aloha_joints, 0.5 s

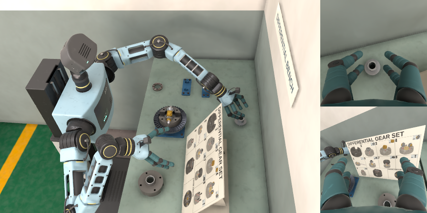R joints 22 63 22 141 -100 84 -44, 435 -248 312, 80 37 -48, 22 -92 -33, 112, tips 19 -66 131, 19 66 131, -19 66 131, -19 -66 131. L joints 100 27 -114 68 -104 32 -50, 736 135 92, 71 -20 -67, -28 -96 0, 46, tips 19 31 131, 19 -31 131, -19 -31 131, -19 31 131. Torso joints 613. Base. Camera 576 -836 1223, -16 64 -75, 99 14 -8
[1.737, 0.472, -1.995, 1.189, -1.821, 0.567, -0.868, 0.42, 0.019, 0.031, 0.131, 0.019, -0.031, 0.131, -0.019, -0.031, 0.131, -0.019, 0.031, 0.131, 0.389, 1.092, 0.392, 2.463, -1.739, 1.459, -0.776, 1.00, 0.019, -0.066, 0.131, 0.019, 0.066, 0.131, -0.019, 0.066, 0.131, -0.019, -0.066, 0.131, 0.613, 0.000, 0.000, 0.000]

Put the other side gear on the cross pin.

[1.712, 0.482, -1.986, 1.172, -1.808, 0.504, -0.930, 0.41, 0.019, 0.032, 0.131, 0.019, -0.032, 0.131, -0.019, -0.031, 0.131, -0.019, 0.031, 0.131, 0.389, 1.092, 0.391, 2.463, -1.739, 1.459, -0.776, 1.00, 0.019, -0.066, 0.131, 0.019, 0.066, 0.131, -0.019, 0.066, 0.131, -0.019, -0.066, 0.131, 0.613, 0.000, 0.000, 0.000]
